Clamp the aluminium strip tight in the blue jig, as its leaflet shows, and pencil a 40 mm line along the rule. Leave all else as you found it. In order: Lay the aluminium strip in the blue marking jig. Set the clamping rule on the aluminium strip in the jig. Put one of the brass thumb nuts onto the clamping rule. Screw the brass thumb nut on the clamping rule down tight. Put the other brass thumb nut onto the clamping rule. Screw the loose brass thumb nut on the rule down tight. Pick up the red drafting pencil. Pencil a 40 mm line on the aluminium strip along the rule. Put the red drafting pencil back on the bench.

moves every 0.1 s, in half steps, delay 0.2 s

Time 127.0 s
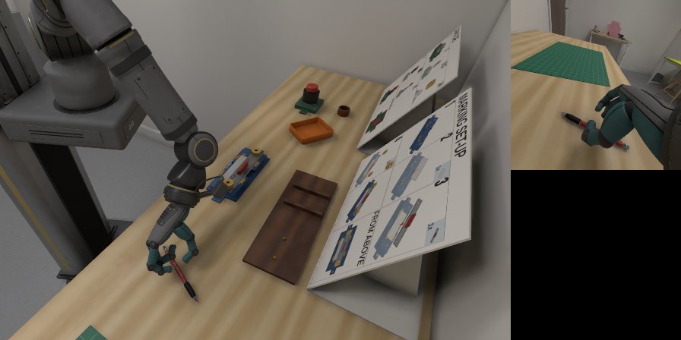C542 R470626324529587460419500441011t515523590i515556591m505536562e432524377

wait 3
R514514483500502500500
R524526468
R529538462
R524540468
R515540479
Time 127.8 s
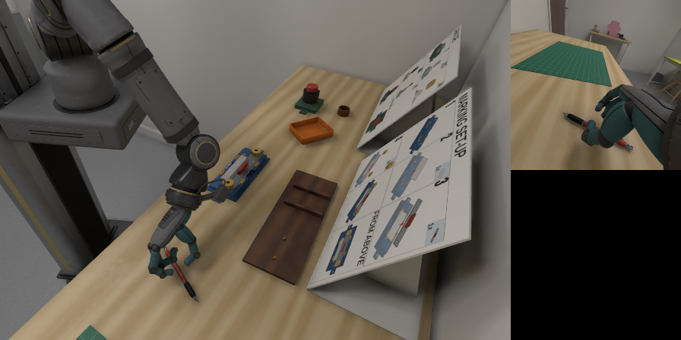C542 R471627322529587459419500442011t515523590i515556591m505536562e433527376

R509536489498500499500
R504528495
hold
hold
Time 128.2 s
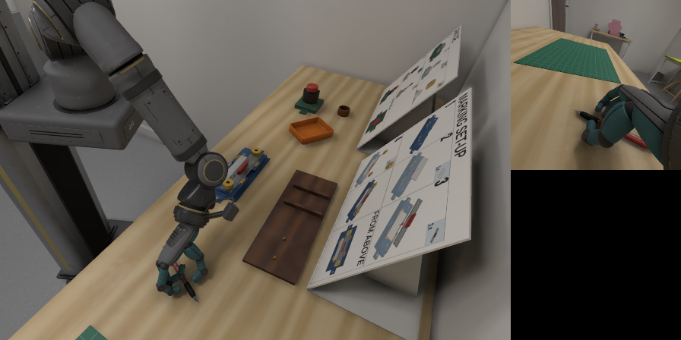C542 R474633318529587459418500442011t515523590i515557591m505536562e435533374

Rt500502500i500498500
Rt500504500i500496500
hold
Ri501496500
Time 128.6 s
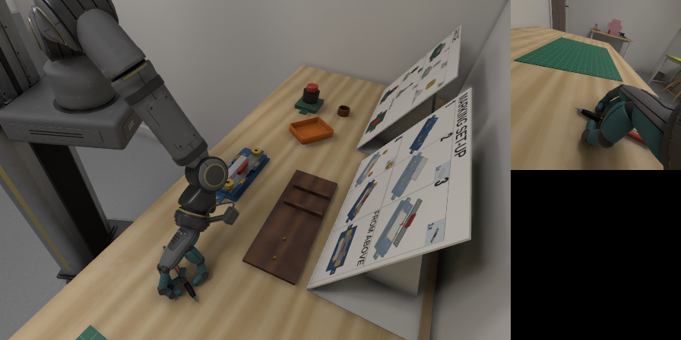C542 R474635318529586459418500442010t515523590i515556591m505536561e436535374

Rt500502500i501495500
hold
Rt499502500i500495500
Rt499502500i500495500
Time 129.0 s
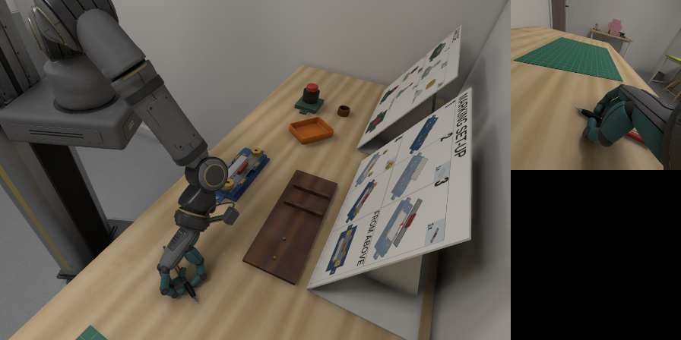C542 R474635318529586459418500442004t515527590i515551591m505536561e436535374

Rt499502500
Rt500501499i501498499
Rt501506496i502493495m500500499
Rt501512493i502489492m500500497
R502502501t501513493i502488492
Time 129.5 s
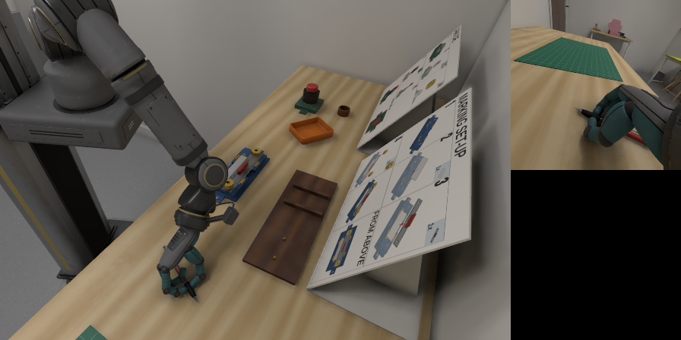C542 R474635318529586459418500442001t515528590i515547592m505536561e436535374

R502492501t501514493i501487492m500500497
R500482500
R500470500t502512494i502488493m500500497
R500460500t502508497i501492496
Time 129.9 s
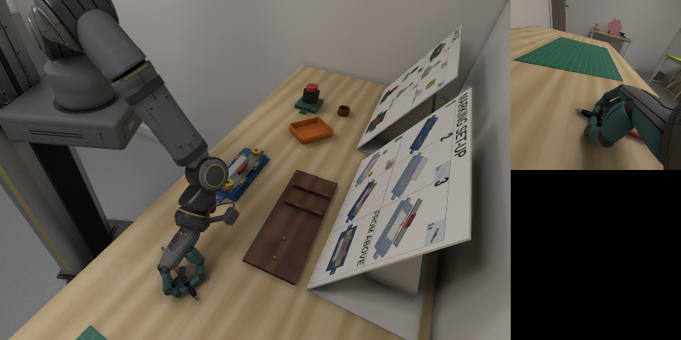C542 R474635318529586459418500442000t515529589i517546591m505536558e436535374

R500454500t501506498i500494497m500500497
R500450500
R500462500t501506497m500500498
Rm500501498
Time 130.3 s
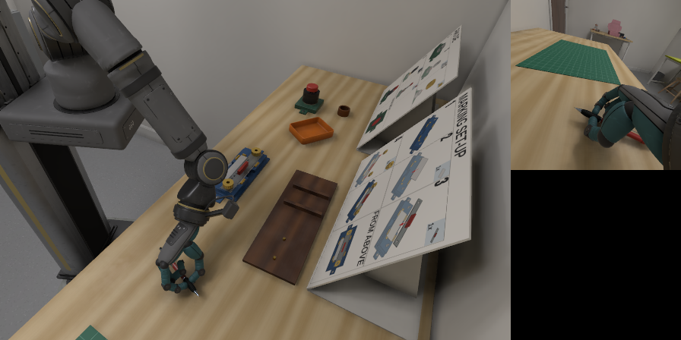C542 R474630318529586459418500442000t515529590i517546591m505537555e435531375

hold
R500496500
hold
hold
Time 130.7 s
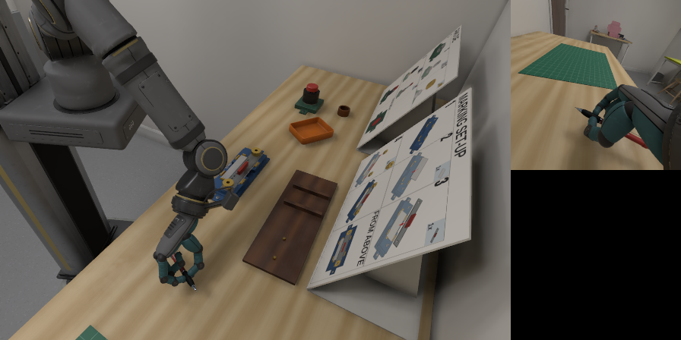C542 R474625318529586459418500442001t515529590i516546591m505538553e433528376

R505488519498486506500
R509474542495472512500
R515458570492452522500
R518448591488438529500t501507497e493436549
R519446602486430535500t501508496i501493496
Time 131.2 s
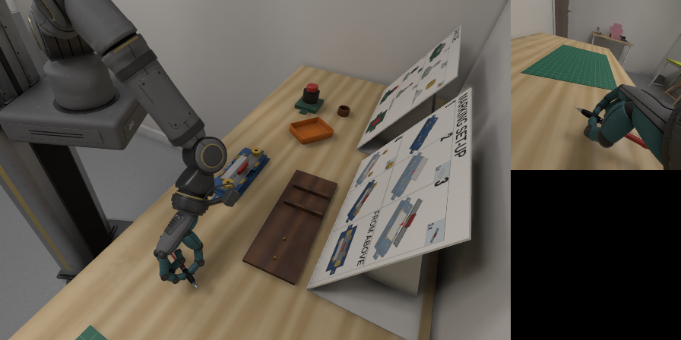C542 R474624320529587460421498439001t515529590i516546591m505538553e433526377

R521450609485426540500t502510495i502491495
R521456612484424541500t502511494i502490494
R523464613484424541500t502513493i503489492
R523474613484424541500t502514492i503487491
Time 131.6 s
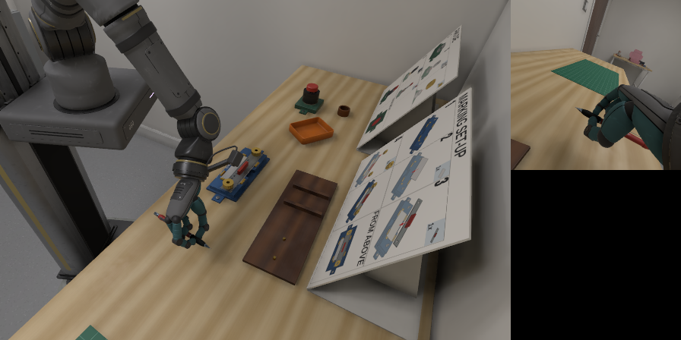C542 R477616336527589464451481415000t515529590i516546591m505538553e432515387

R524482611485424542500
R525492613485426545500t502515492i503486491e505478541
R527498611484428550500t501512494i502490494e509486536
R528506613483432554500t501507497i501494497
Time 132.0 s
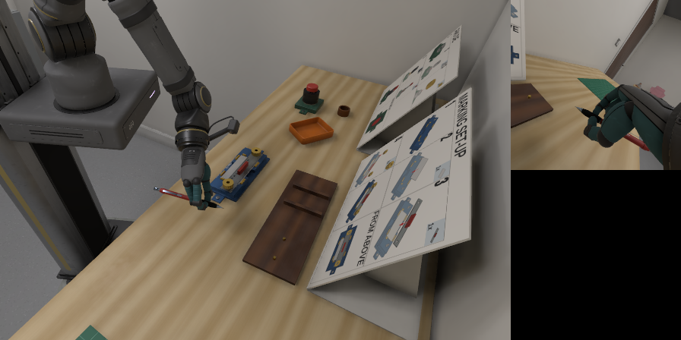C542 R480612350522591466487468406000t515529590i516546591m505538553e432510393

R528512610484436557500
R529518608483440561500i501493497
R531520607480444564500
R531524607480446567500
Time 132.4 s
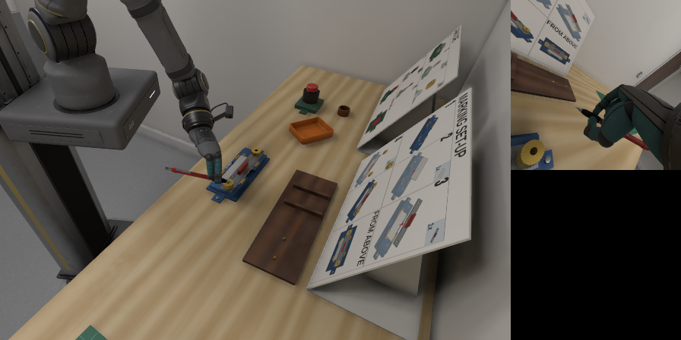C542 R484612367510593464530463412000t515529590i516546591m505538553e434509398

R532526605479448569500
R529528603480450567500
R527528598480452564500e551538532
R523524585482460556500e545536527
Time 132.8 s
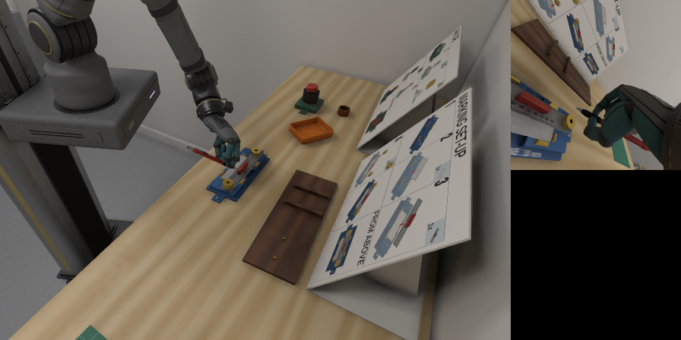C542 R488616382491589455564471429000t515528590i516545592m505538553e441511404

R517520567487468544500
R511512543491478529500
R505508522496488515500
hold
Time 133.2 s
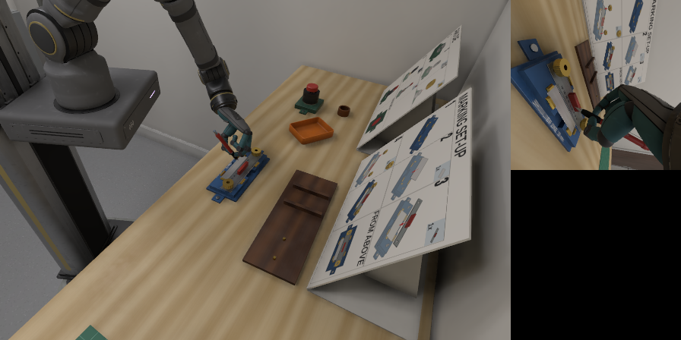C542 R491619396476578442585489449000t515528590i516545592m505538553e449517409

hold
hold
hold
R505506494
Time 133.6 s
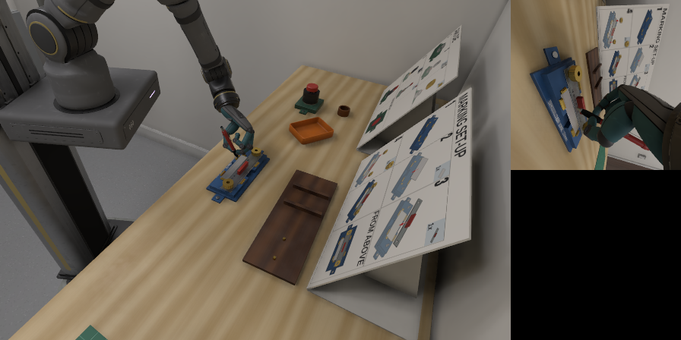C542 R492620398475576440588492453000t515528590i516545592m505538553e449517410

R508514491
R509516489
R508514491
R508510494
R508506494
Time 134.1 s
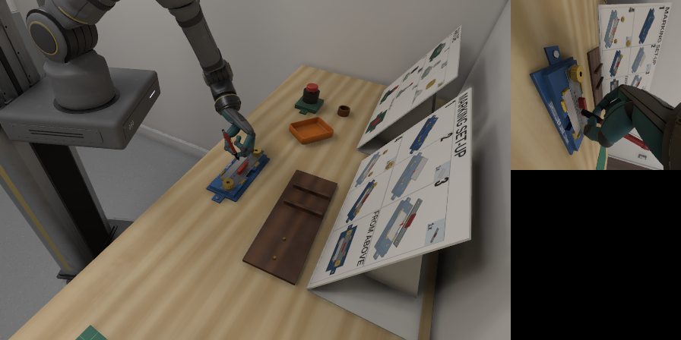C542 R492622397475576440588492452000t515528590i516545592m505538553e450519409

R508504494
R505502491
R503502490
R499502489
